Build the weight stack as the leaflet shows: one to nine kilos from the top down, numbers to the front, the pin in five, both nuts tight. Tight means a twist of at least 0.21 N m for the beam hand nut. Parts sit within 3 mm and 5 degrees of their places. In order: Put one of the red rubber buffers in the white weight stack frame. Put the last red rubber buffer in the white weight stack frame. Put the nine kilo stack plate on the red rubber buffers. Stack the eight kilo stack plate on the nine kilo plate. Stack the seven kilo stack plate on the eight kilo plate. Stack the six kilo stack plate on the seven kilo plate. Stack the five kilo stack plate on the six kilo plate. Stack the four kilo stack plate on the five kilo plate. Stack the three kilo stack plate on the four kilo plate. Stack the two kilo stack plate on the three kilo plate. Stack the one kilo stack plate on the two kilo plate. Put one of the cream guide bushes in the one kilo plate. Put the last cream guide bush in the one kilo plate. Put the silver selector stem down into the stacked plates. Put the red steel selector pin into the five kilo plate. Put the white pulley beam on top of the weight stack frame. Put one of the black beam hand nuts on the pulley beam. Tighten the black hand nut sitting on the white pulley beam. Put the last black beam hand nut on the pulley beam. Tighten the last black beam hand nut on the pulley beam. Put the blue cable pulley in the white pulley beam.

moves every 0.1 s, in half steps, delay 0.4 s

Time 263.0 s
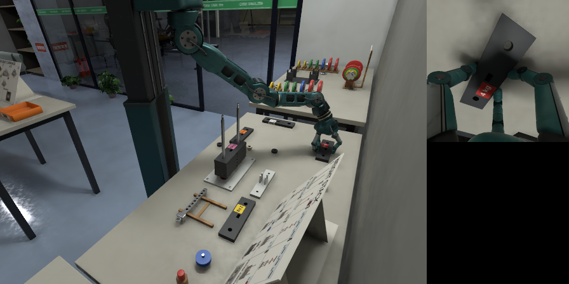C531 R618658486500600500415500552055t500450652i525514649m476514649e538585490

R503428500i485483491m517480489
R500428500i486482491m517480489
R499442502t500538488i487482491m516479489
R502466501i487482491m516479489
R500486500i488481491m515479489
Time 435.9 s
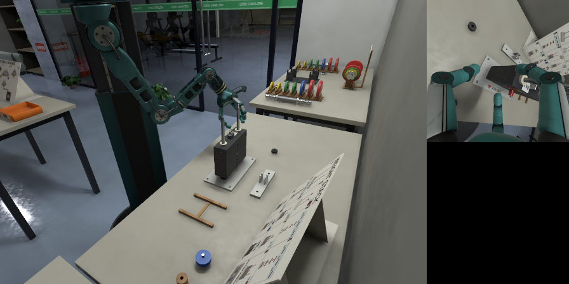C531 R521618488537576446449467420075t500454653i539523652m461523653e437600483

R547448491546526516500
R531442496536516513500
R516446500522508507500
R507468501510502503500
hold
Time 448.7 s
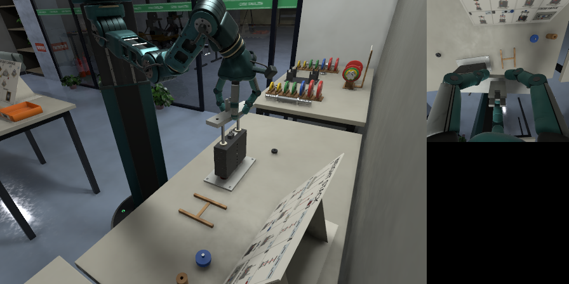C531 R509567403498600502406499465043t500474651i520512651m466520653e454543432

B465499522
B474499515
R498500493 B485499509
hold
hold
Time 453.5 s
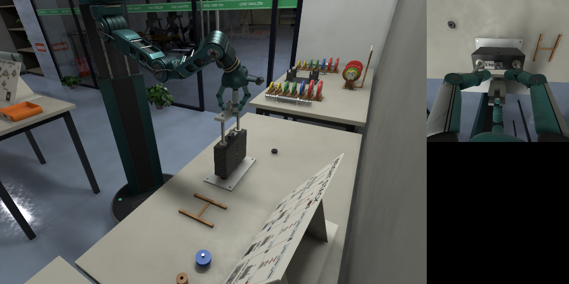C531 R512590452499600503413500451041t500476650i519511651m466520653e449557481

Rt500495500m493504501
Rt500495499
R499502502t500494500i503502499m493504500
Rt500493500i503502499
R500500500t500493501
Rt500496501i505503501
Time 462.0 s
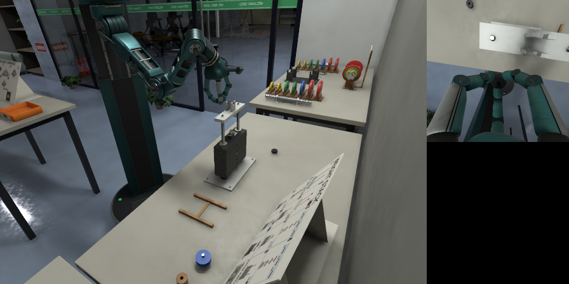C531 R499584471509599507417511445021t500484651i516509651m481511652e442574487

R497540439486468512500i465484474m536480472
R497550472492480507500i465484474m536480472
R498540493i465484474m536480472
R497522500t499526484i465484474m536480472
Rt499526484i465484474m536480472
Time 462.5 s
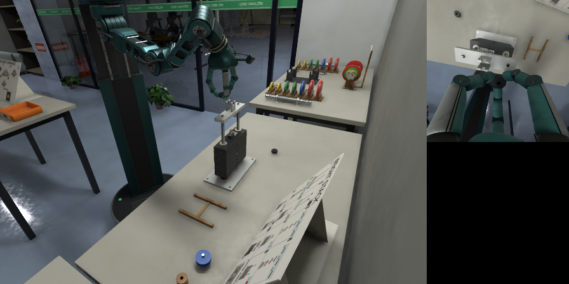C531 R502573445500600504424502435021t500484651i516509651m481511652e447546472

R500500500t499526484i465484474m536480472
Rt499526484i465484474m536480472
R502506501t499526484i465484474m536480471
R500518503499498502500t499526484i465484474m536480471
R500526503t499526484i465484474m536480471
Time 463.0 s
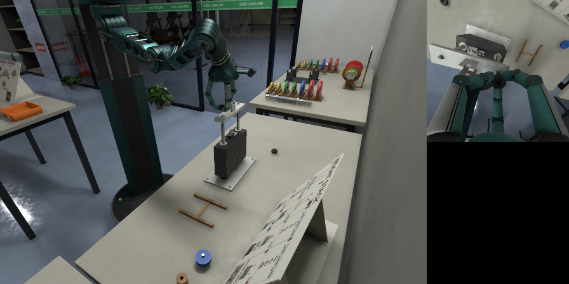C531 R501581441497600500430498429021t500484651i516509651m481511652e446546472

R502524501500500500500t499526484i465485474m536480471
R502516501t499526484i465485474m536480471
Rt499526484i465485474m536480471
Ri465485474m536480471
Rt499524486i466486477m535481474
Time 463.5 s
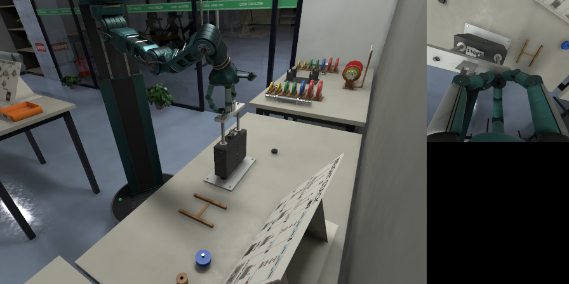C531 R501585441496600500431497428021t500484651i516509651m481511652e446547473

Rt499518491i473490484m529485481
R500502500500514500500t499517491i474491485m528486482
R501502498500542500500t499520489i470489482m532483477
R501502498500564500500t499519490i472490483m531484478
R502502497500572500500t499522488i469488480m534482475
R501502496500574500500t499525485i466486476m537480471
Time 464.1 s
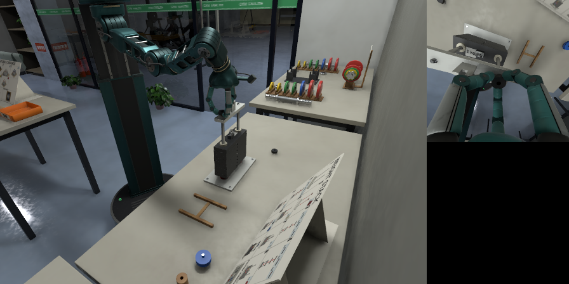C531 R501586441497600500429498429021t500483652i516509651m481511652e446548473

R501502496500574500500t499526485i465485475m538480469
R501502496500572500500t499526485i465485475m538480469
R500502497500572500500t499525485i465485475m537480471
R500500497498560499500t499525485i465485475m537480471
R501500498497530500500t499525485i465486475m537480471
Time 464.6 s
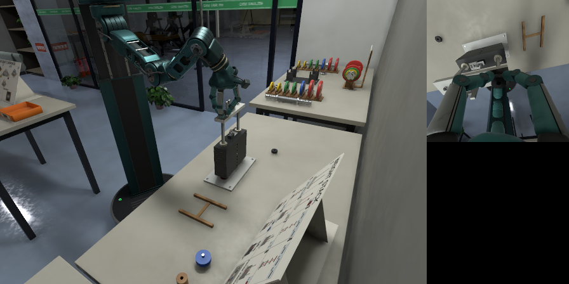C531 R501586441497600502402498482021t500484651i516509651m481511652e444559476

R501500498499508502500t499525485i465486475m537480471
Rt499525485i465486475m537480471
Rt499525485i465486475m537480471
Rt500514493i479491489m523488487
Rt500501499i498499499m503499499
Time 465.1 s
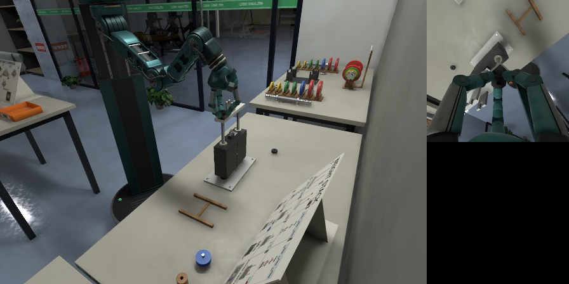C531 R501586440499600503405498530021t500484651i516509651m481511652e444565481

Rt500499500i501500500m499500500
Rt500499500i501501500m499500500
R501502498t500499500i501501500m499500500
Rt500498500i502501500m499501500
Rt500492500i505503500m496502500
Rm495503499
Rm497502500
R500500500m499500500
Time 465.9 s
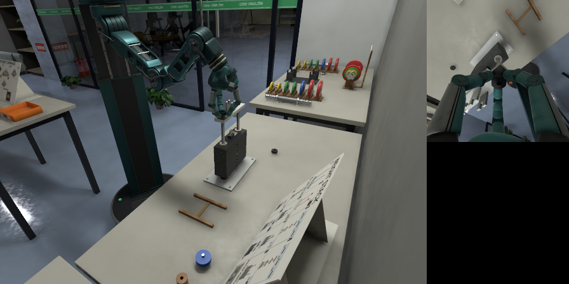C531 R501586440499600503405498530026t500481652i518510652m478512652e444564480

Rm502499500
Rt500499500m502499500
Ri501500500
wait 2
R515496507497500498500
R526494513495500496500
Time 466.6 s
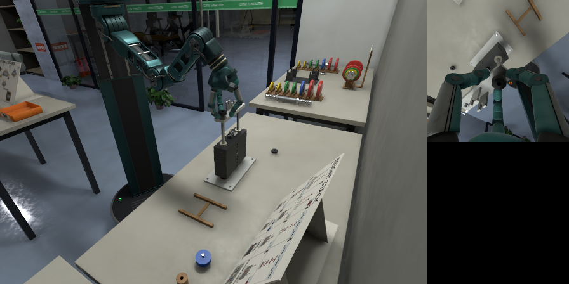C531 R501586440498600503405498530038t500473652i523513652m476514652e444564480

R516496518496500499500
R501498521t500500501i498499500
R490500525
R486500527i493496498
R489502530i491495498
R493500525i490494497
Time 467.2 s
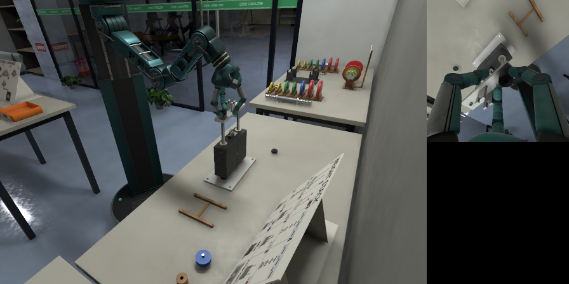C531 R504585442500600500405500530042t500473652i529516653m476514652e445564482

R485500503i489494497
R474502482i490494496
R474502475i493496497
R480500477i501500500
R483500474i504502502
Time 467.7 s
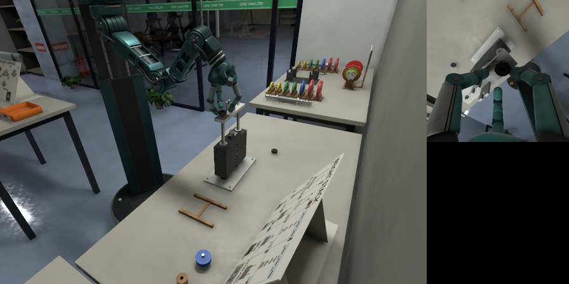C531 R501585448500600500404500530041t500473653i527515653m476514652e444569485

R481502470500502500500t500506498i505503502
R477502471t500508497
R479502478t500510497
R502502484t500511496
R530500491t500509497
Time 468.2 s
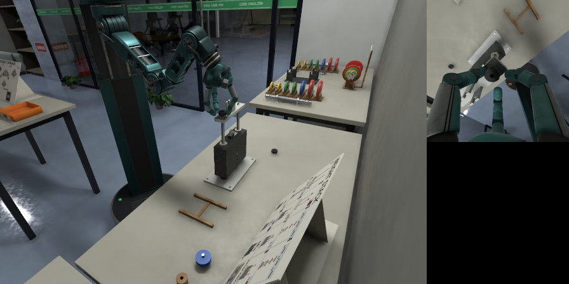C531 R497585442500600500404500529041t500466654i521512652m476514652e442569482

R538500494t500503499
R531500496t500497501
R530500498t500496502
R530502498m507496499
R528502494t500498501m509495498
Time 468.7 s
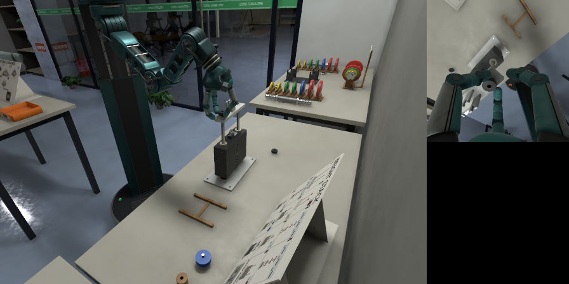C531 R498586437500600501405500530036t500477650i523514652m475514653e441566479

R522502495m511494497
R509500512m511494497
R495500532m510494497
R488500534
R488500529m499501500
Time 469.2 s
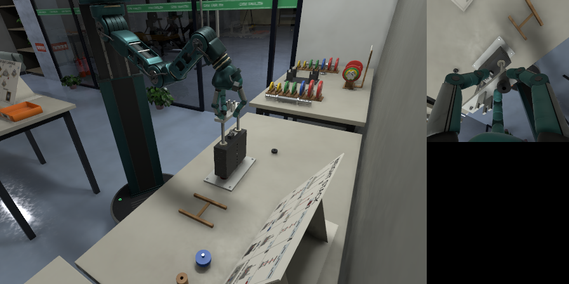C531 R505586437500600501404500530042t500473652i523514652m471517654e445562480

R488502529m496502501
R487502530i494497499m495503502
R489502530i492495498
R494500523i491495498
R486500502i490494497
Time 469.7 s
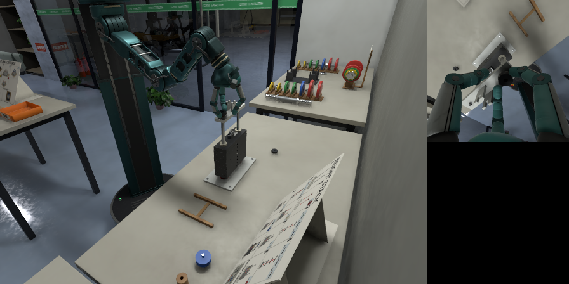C531 R503586443501600499405501530039t500473652i529517654m481511651e445566483

R475500480i491495497
R474500475i493496498
R480500477i501500500
R483502474t500503499i504502501
R481502470t500506499
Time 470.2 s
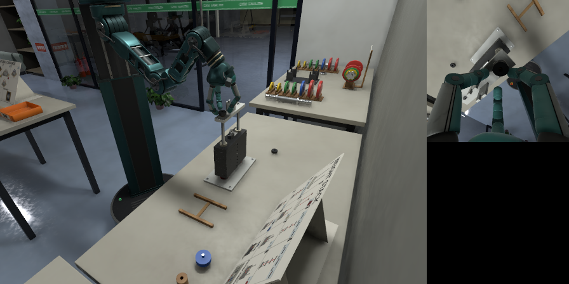C531 R500586447500600500405500530037t500473652i523513652m477513653e443570485

R477502471t500509498
R479502478t500510498
R504502485t500511497
R531500489t500509497
R538498494t500504499
